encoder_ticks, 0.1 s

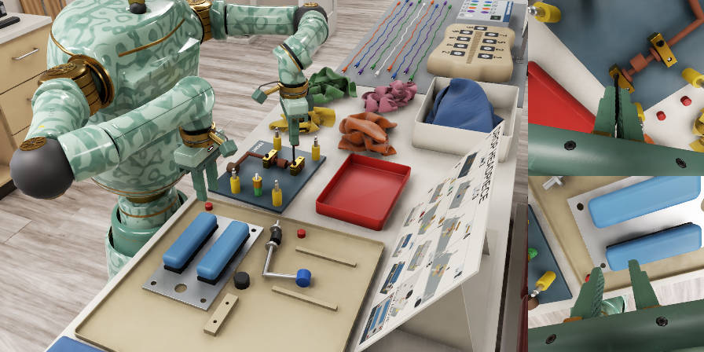R joints 108 58 -91 135 -121 109 45, 382 -215 131, 1 1 -100, -6 -100 -1, 30. L joints 100 23 -87 106 -128 114 78, 460 59 118, -1 1 -100, -56 83 1, 4. Torso joints 241. Base. Camera 881 -894 737, -39 72 -57, 90 44 -6
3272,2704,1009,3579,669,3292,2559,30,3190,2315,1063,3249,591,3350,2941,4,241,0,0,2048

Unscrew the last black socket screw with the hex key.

3272,2704,1009,3579,669,3292,2559,30,3229,2316,1020,3249,646,3297,2631,0,241,0,0,2048
